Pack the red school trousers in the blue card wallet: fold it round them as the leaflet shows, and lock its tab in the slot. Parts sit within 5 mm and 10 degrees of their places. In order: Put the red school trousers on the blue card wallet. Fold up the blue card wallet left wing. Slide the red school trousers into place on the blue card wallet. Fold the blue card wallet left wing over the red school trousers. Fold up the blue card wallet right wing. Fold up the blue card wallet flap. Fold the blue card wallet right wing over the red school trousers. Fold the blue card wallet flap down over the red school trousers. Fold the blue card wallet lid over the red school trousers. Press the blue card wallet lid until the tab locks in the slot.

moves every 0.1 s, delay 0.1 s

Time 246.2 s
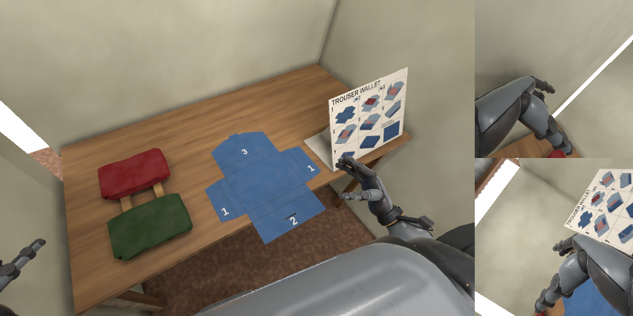C554 R575633331405484526527497596096t517487622i529606624m506607625r482607621e600595225 L391608279492516598599508507071t517513622i529395624m506456579r487461571e466592161

Rm500498500
Rm500481499r501490501
Rm500456486r504458495
Ri500499500m500444464r505437468
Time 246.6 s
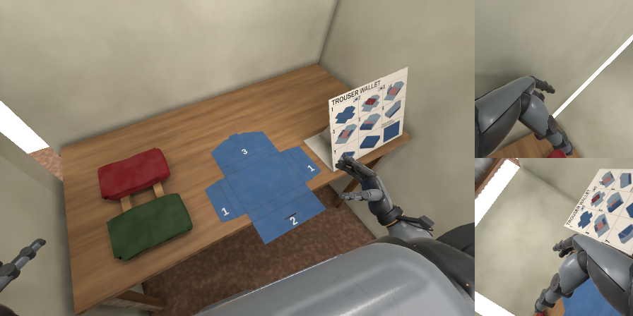C554 R575633331405484526527497596096t517487622i529606624m506596624r483601622e600595225 L391608279492516598599508507071t517513622i529395624m506456575r487460567e466592161

Rm500457457r504447448
Rm500480468r501475453
hold
Rm500498493r500500492
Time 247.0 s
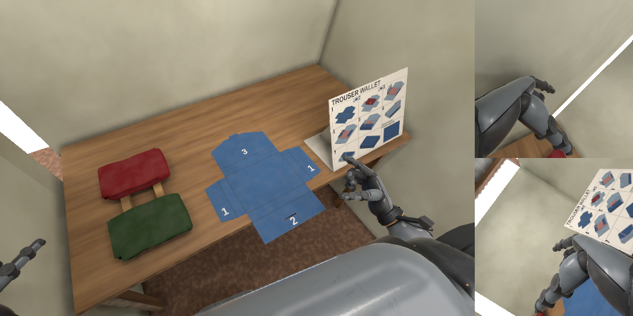C554 R575633331405484526527497596071t517487622i529605624m506544581r487540571e600595225 L391608279492516598599508507071t517513622i529395624m506456575r487460567e465592161

Rm500500495r500500497
R500502500 L500502500
R500508500e500508500 L500508500e500508500
R500516500e500517500 L500516500e500517500
